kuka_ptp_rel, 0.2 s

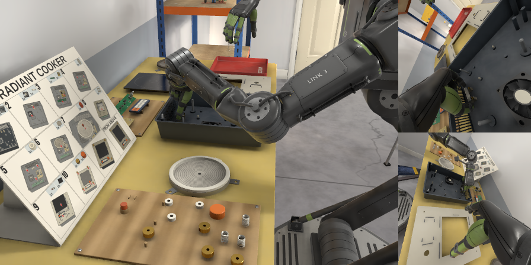R joints 85 88 -79 116 112 -63 -34, 382 -321 200, 1 0 -100, 53 85 1, 96, tips 15 -12 123, 21 106 124, 4 106 125, -13 107 122, -28 104 102. L joints 51 13 -51 75 67 -67 -54, 543 -23 34, 23 -4 -97, 1 100 -3, 29, tips 15 -16 125, 15 -76 125, 6 -45 64, -10 -41 57, -22 -41 52. Torso joints 352. Base. Camera 298 963 506, 17 -87 -47, -98 -19 0

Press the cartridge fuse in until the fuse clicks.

L: GRIP(28.2)
L: SET_thumb({thumb_x -0.1, thumb_y -1.5, thumb_z 0.0})
L: SET_middle({middle_x 0.0, middle_y 0.3, middle_z 4.2})
L: SET_ring({ring_x 0.1, ring_y 0.5, ring_z 5.0})
L: SET_little({little_x 0.0, little_y 0.1, little_z 1.2})
